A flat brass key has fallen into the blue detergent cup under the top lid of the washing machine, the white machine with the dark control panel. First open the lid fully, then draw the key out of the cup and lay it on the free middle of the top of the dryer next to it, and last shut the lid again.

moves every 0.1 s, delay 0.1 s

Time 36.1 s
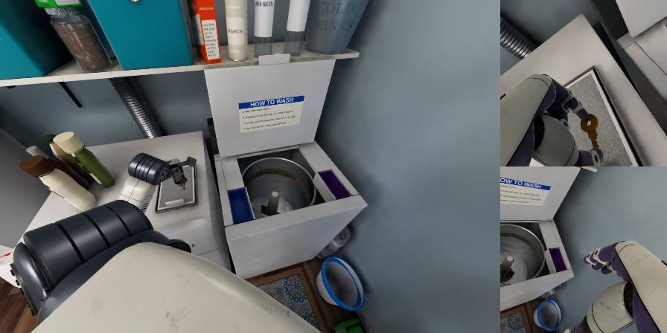C547 R525498291500600500554500584096t515488623i521606624m504606625r487607622l472604602e572473217 L432631351506600504528502404028t514484624i515430625m506455563r490457556l478458551e406623258 E533547

L444502495500495500500
L445506495500495501500
L445510495500495501500
L446515495500496501500
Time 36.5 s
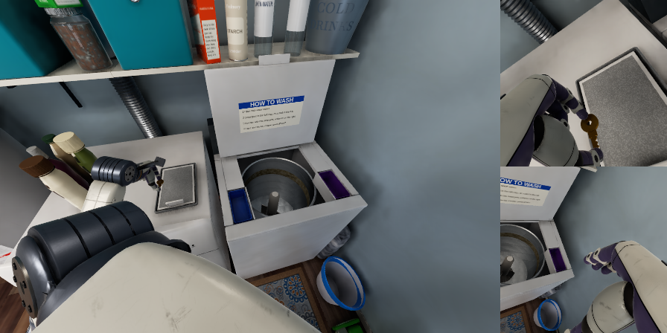C547 R525498291500600500554500584096t515488623i521606624m504606625r487607622l472604602e572473217 L409631349506600504534502406028t514484624i515430625m506455563r490457556l478458551e404619250 E533547

L449520495500496500500
L454527495500496500500
L461531495500497500500
L472532496500498501500
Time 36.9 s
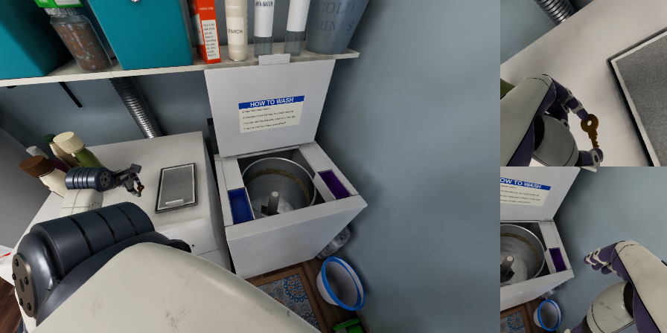C547 R525498291500600500554500584096t515488623i521606624m504606625r487607622l472604602e572473217 L388639347506600504540502408028t514484624i515430625m506455563r490457556l478458551e403618245 E533547

L483530498
L493524499
L498515500
L500507500
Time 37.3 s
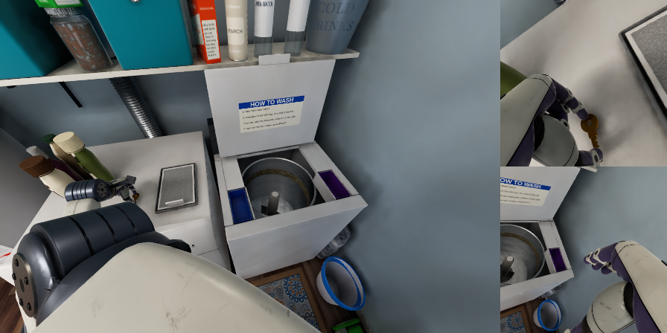C547 R525498291500600500554500584096t515488623i521606624m504606625r487607622l472604602e572473217 L379651346506600504541502409028t514484624i515430625m506455563r490457556l478458551e405619243 E533547

hold
hold
Li501506499m500501501
Lt501495500i501501500m500501505r499500503l500500502
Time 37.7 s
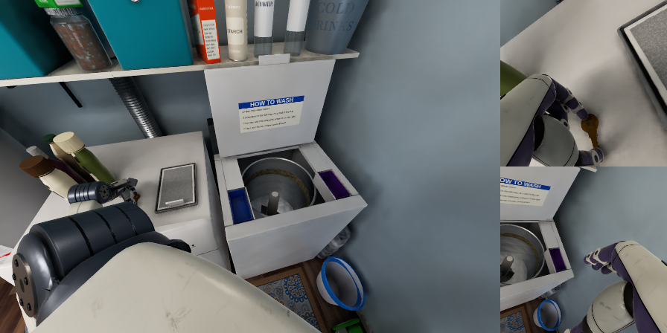C547 R525498291500600500554500584096t515488623i521606624m504606625r487607622l472604602e572473217 L379653346505600505541502409028t514484624i515430625m506455563r490457556l478458551e406619242 E533547

Lt501499500i500495500m500500506r500502508l501502506
L500500500t501500500i500493500m500501508r500501506l501502507
Li499493500m500501507
Lt500501500r500500502l500501502
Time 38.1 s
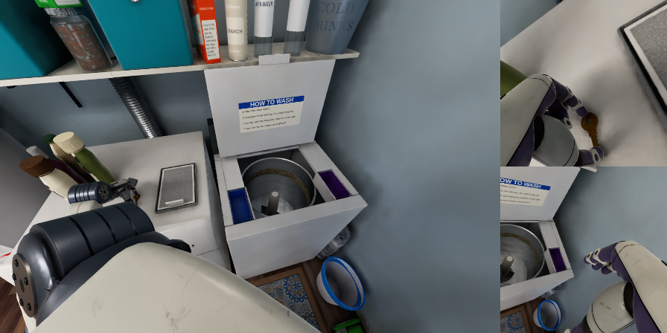C547 R525498291500600500554500584096t515488623i521606624m504606625r487607622l472604602e572473217 L379653346505600505541502409029t515484624i515424625m506456571r490459563l479460558e406619242 E533547

Li500499500r500500502l500500501
Ll500500501
L500499500r500501501
L500498500r500501501
L500497500
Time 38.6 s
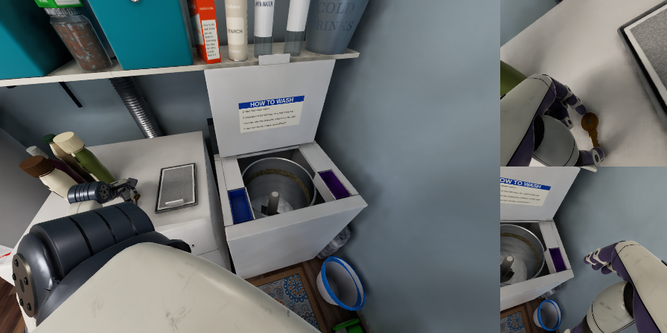C547 R525498291500600500554500584096t515488623i521606624m504606625r487607622l472604602e572473217 L379653346505600504541502409030t515484624i515422625m506457574r490459565l479461559e406619242 E533547

L500495500
L500493500500500501500
L500492500500500503500
L503487500501501506500
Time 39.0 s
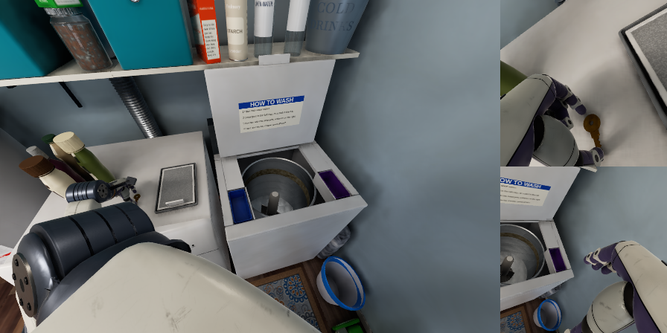C547 R525498291500600500554500584096t515488623i521606624m504606625r487607622l472604602e572473217 L379651346505600505541502409030t515484624i515422625m506457574r490460566l479461559e405619242 E533547

L507478502503502510500
L515469507506502512500
L524464514508502510500
L532463521509502507500
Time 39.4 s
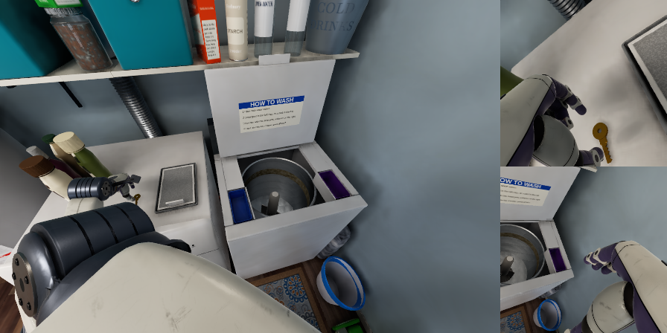C547 R525498291500600500554500584096t515488623i521606624m504606625r487607622l472604602e572473217 L380644346495600507539509408030t515484624i515422625m506457574r490460566l479461559e406619241 E533547

L536466525510502505500
L539470526509503503500e503508522
L541473526508504501500
L541475526508504500500
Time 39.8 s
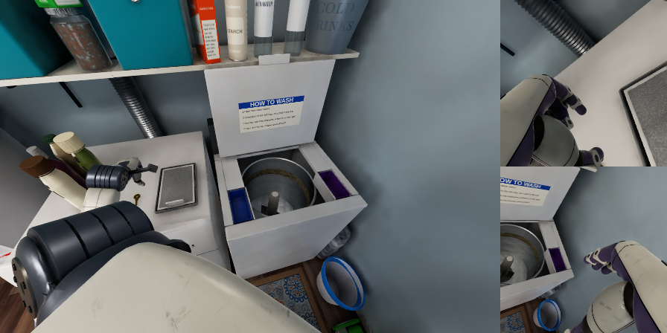C547 R525498291500600500554500584096t515488623i521606624m504606625r487607622l472604602e572473217 L395628357485596522534526410030t515484624i515422625m506457574r490460566l479461559e408622248 E533547

L543477526508504500500
L544477526507505500500
L544478525506505499500
L544477525506505498500
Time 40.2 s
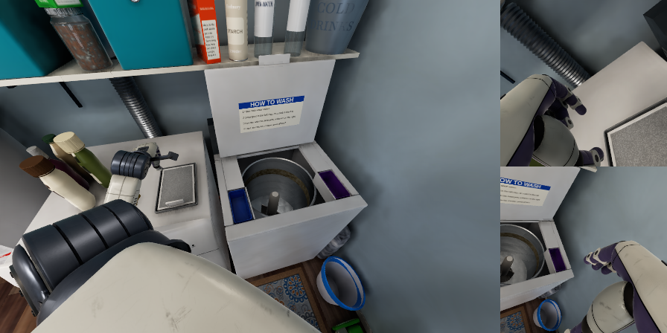C547 R525498291500600500554500584096t515488623i521606624m504606625r487607622l472604602e572473217 L411619366486594532530535411030t515484624i515422625m506457574r490460566l479461559e410626261 E533547

L544477524506505498500e506501538
L544477523505505499500
L544477522505506499500
L545475522505506498500
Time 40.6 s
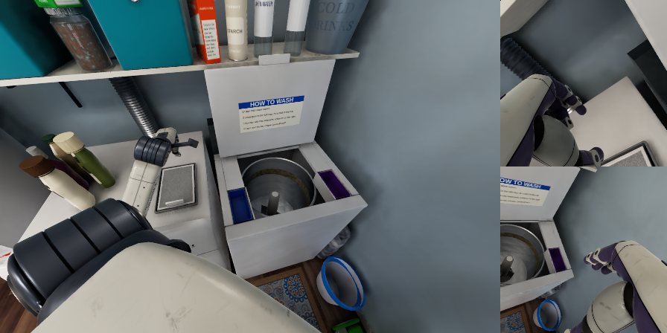C547 R525498291500600500554500584096t515488623i521606624m504606625r487607622l472604602e572473217 L431609378491591541523542412030t515484624i515422625m506457574r490460566l479461559e413626277 E533547

L545475521504506498500
L544474520504505499500
L545473519504505499500
L544473518504505498500
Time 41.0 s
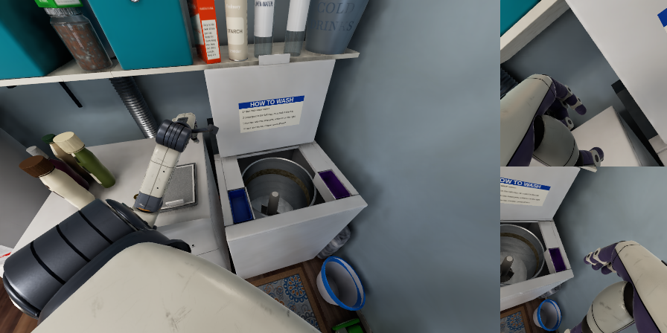C547 R525498291500600500554500584096t515488623i521606624m504606625r487607622l472604602e572473217 L450598387496588548517547414030t515484624i515422625m506457574r490460566l479461559e419624295 E533547

L544472518504506498500
L544471518504506499500
L544471517503506499500
L544471516503505499500e527482535
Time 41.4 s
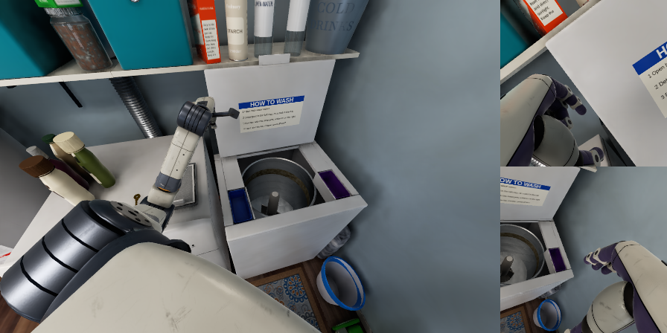C547 R525498291500600500554500584096t515488623i521606624m504606625r487607622l472604602e572473217 L468587395501585552512552415030t515484624i515422625m506457574r490460566l479461559e429620311 E533547

L544470516503505500500
L543470516503505500500
L544469517502505500500
L543469517502505500500
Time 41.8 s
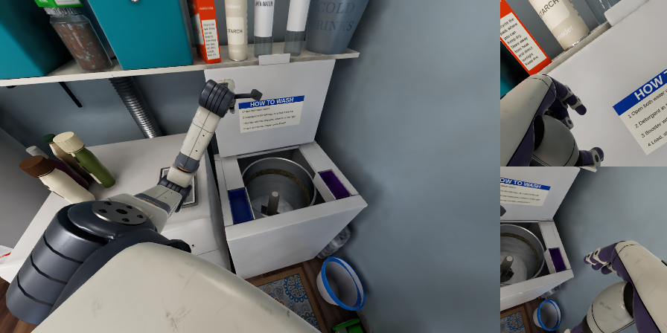C547 R525498291500600500554500584096t515488623i521606624m504606625r487607622l472604602e572473217 L487574402505583555506555417030t515484624i515422625m506457574r490460566l479461559e441612325 E533547

L543469517502504500500
L543469518502504501500
L543469519501504501500
L542469522501504502500
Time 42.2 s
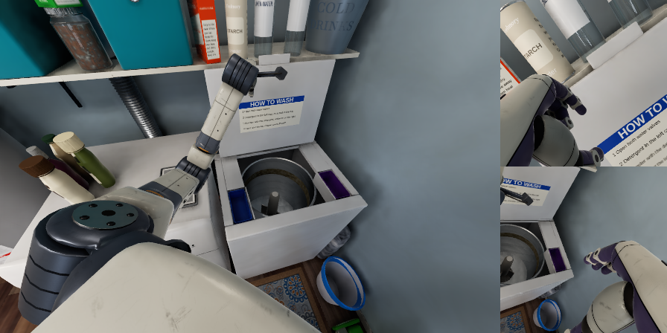C547 R525498291500600500554500584096t515488623i521606624m504606625r487607622l472604602e572473217 L504562409507582556501556417030t515484624i515422625m506457574r490460566l479461559e457601335 E533547

L540471525501503502500
L538473530500503502500
L536477535499502503500
L530483539499502503500
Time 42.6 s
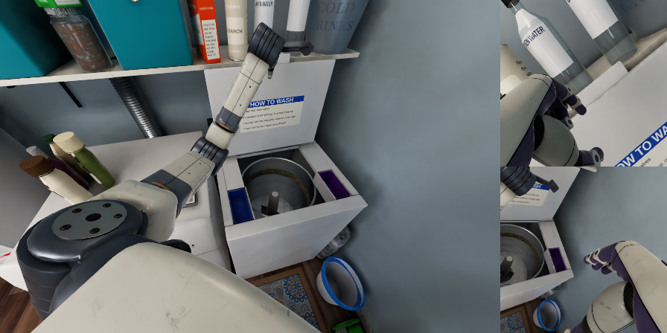C547 R525498291500600500554500584096t515488623i521606624m504606625r487607622l472604602e572473217 L519551417507582556496557418030t515484624i515422625m506457574r490460566l479461559e472587342 E533547

L522490541499501502500
L513496537498501501500
L506501529
L502503517499500499500
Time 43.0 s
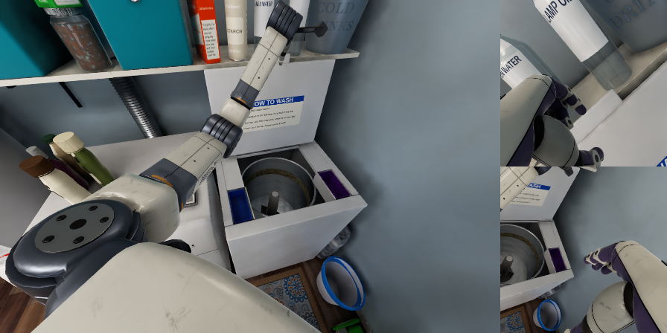C547 R525498291500600500554500584096t515488623i521606624m504606625r487607622l472604602e572473217 L530544433505584554492554416030t515484624i515422625m506457574r490460566l479461560e481571344 E533547

L499503507
L499500502
hold
L500501500
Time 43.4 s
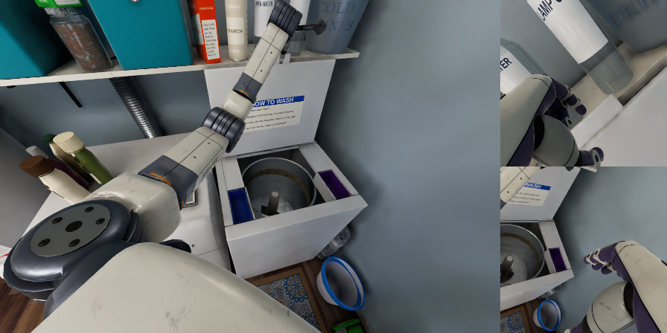C547 R525498291500600500554500584096t515488623i521606624m504606625r487607622l472604602e572473217 L532544439506585553492553416030t515484624i515422625m506457574r490460566l479461560e483567344 E533547

L500501502
L501502511
L501501522
L502502529
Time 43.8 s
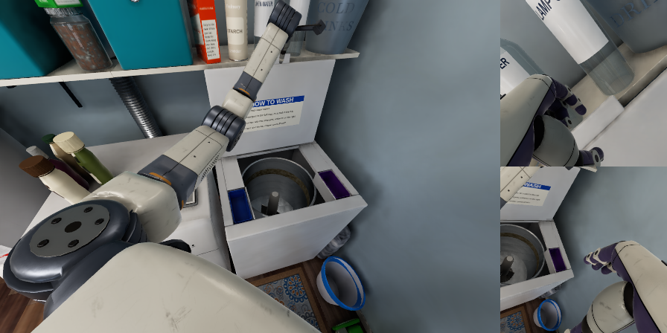C547 R525498291500600500554500584096t515488623i521606624m504606625r487607622l472604602e572473217 L532545442506585553492553416030t515484624i515422625m506457574r490460566l479461560e483566344 E533547

L503502530
L503506525
L502509518
L501512509
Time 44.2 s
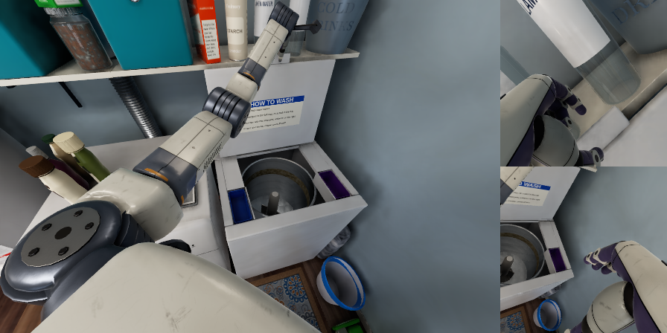C547 R525498291500600500554500584096t515488623i521606624m504606625r487607622l472604602e572473217 L532547453505585552492552415030t515484624i515422625m506457574r490460566l479461560e487555344 E533547

L500513503
L500513500
L500512499
L501509497
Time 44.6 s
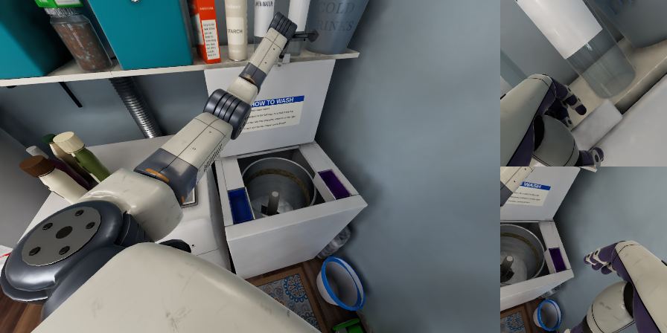C547 R525498291500600500554500584096t515488623i521606624m504606625r487607622l472604602e572473217 L533552454506585553492553416030t515484624i515422625m506457574r490460566l479461560e487556344 E533547

L502507494
L503502488501501500500
L504500481
L507499472501502500500
